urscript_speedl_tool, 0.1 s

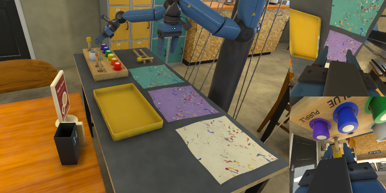R -296 405 1278, -71 70 -9, 13 0 -99, 36. L 112 295 834, -4 100 2, 87 3 49, 60. Base. Camera 509, 3 54 84, 100 -5 0

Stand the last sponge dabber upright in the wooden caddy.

speedl(in_tool([0.116, 0.065, -0.155, 0.07, 0.62, -0.15]), a=5) # right
rq_move(158) # right
speedl(in_tool([0.000, 0.000, 0.000, 0.00, 0.00, 0.00]), a=5) # left
rq_move(93) # left
set_base([0.000, 0.000, 0.00])
